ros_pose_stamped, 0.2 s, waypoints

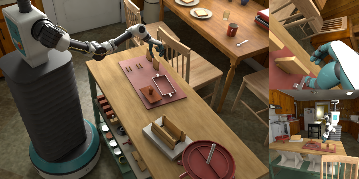R 647 -351 126, -14 -39 -91, 94 -34 0, 37, tips 15 21 124, 23 73 125, 6 73 126, -10 40 66, -22 39 60. Base. Camera -482 -1336 1244, 49 52 -69, 73 -68 1
pose: {position: {x: 0.6467, y: -0.3507, z: 0.1261}, orientation: {x: 0.799, y: 0.563, z: -0.174, w: 0.120}}
gripper: {position: 0.0370}
thumb: {thumb_x: 0.0153, thumb_y: 0.0209, thumb_z: 0.1244}
index: {index_x: 0.0232, index_y: 0.0729, index_z: 0.1255}
middle: {middle_x: 0.0061, middle_y: 0.0727, middle_z: 0.1255}
ring: {ring_x: -0.0101, ring_y: 0.0403, ring_z: 0.0659}
little: {little_x: -0.0216, little_y: 0.0390, little_z: 0.0596}
base: {forward: 0.0000, left: 0.0000, turn_left: 0.000}

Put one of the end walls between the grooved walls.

pose: {position: {x: 0.6494, y: -0.3450, z: 0.1201}, orientation: {x: 0.799, y: 0.564, z: -0.172, w: 0.120}}
gripper: {position: 0.0379}
thumb: {thumb_x: 0.0144, thumb_y: 0.0200, thumb_z: 0.1241}
middle: {middle_x: 0.0061, middle_y: 0.0735, middle_z: 0.1255}
ring: {ring_x: -0.0101, ring_y: 0.0404, ring_z: 0.0658}
little: {little_x: -0.0214, little_y: 0.0389, little_z: 0.0596}
base: {forward: 0.0010, left: 0.0002, turn_left: 0.000}
